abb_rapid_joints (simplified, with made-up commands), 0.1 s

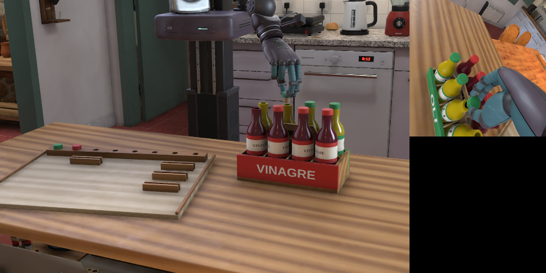R joints -53 50 -5 96 -7 -4 13, 430 449 220, 1 1 -100, 70 72 1, 17, tips 14 28 124, 24 60 126, 6 61 125, -10 43 56, -22 42 51. Torso joints 893. Base. Camera 1805 860 535, -87 -41 -29, -42 91 -3
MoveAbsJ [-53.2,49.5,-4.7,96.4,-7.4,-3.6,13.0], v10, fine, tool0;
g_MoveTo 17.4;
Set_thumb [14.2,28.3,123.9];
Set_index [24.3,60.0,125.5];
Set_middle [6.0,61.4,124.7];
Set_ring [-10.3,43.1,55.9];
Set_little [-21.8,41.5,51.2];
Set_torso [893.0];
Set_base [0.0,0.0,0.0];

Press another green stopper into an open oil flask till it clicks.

MoveAbsJ [-53.2,50.0,-4.8,96.2,-7.4,-3.9,13.0], v20, fine, tool0;
g_MoveTo 2.5;
Set_thumb [17.6,50.7,116.2];
Set_index [21.4,46.0,120.0];
Set_middle [5.7,53.6,121.1];
Set_ring [-10.7,42.6,56.0];
Set_little [-21.1,40.6,52.1];
